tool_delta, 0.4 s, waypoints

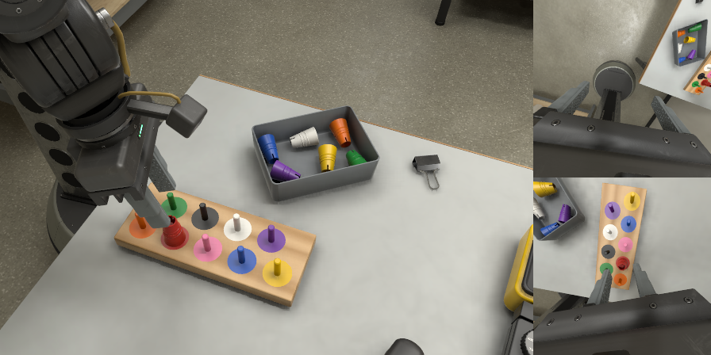R -122 433 311, 21 98 0, -1 0 -100, 38. L -7 212 732, 0 100 0, -26 0 -96, 110. Camera 536, -1 79 62, 100 1 0

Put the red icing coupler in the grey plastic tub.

R491499543500500500500 L500500500
